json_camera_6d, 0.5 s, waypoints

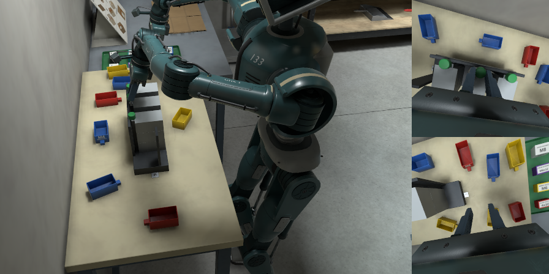R -206 -334 1560, -25 75 61, -18 -66 73, 36. L -249 -143 1353, -35 74 57, -18 -65 74, 22. Base. Camera 1875, 0 -74 -67
{"right": {"position": [-0.206, -0.334, 1.560], "rotation": [-0.949, -0.075, -0.305, -0.184, -0.655, 0.733], "gripper": 0.036}, "left": {"position": [-0.249, -0.143, 1.353], "rotation": [-0.921, -0.153, -0.359, -0.178, -0.654, 0.736], "gripper": 0.022}, "base": [0.000, 0.000, 0.000]}

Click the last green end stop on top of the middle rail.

{"right": {"position": [-0.206, -0.334, 1.560], "rotation": [-0.949, -0.075, -0.305, -0.184, -0.655, 0.733], "gripper": 0.036}, "left": {"position": [-0.249, -0.139, 1.357], "rotation": [-0.920, -0.153, -0.360, -0.179, -0.655, 0.734], "gripper": 0.012}, "base": [0.000, 0.000, 0.000]}
